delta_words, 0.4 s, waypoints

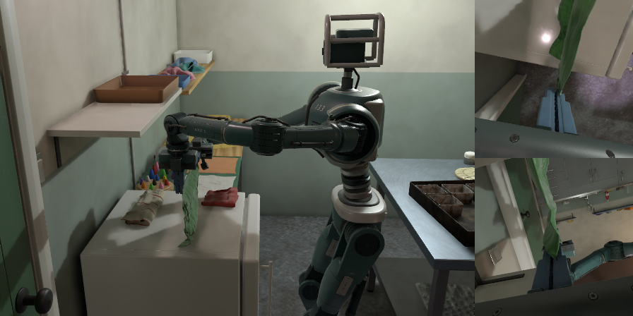R -155 536 1559, -6 11 -99, 100 0 -6, 2. L -177 545 1324, 0 100 1, 100 0 -7, 2. Base. Camera 773, 0 32 95, 100 0 0

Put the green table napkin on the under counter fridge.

R right 96 down 94 away 2 tipaway 5 close 1 L right 96 down 95 tipaway 0 open 1 B500500500
